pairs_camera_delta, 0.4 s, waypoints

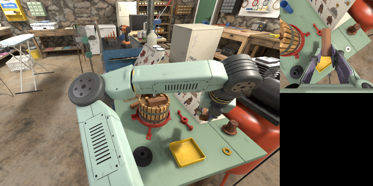R 260 83 490, 14 51 85, 93 21 -29, 27. Base. Camera 564, 0 -82 -58

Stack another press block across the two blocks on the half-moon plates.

position x=-95 y=-69 z=+39 rotation rx=+5.7 ry=-20.7 rz=-14.4 grip=-26
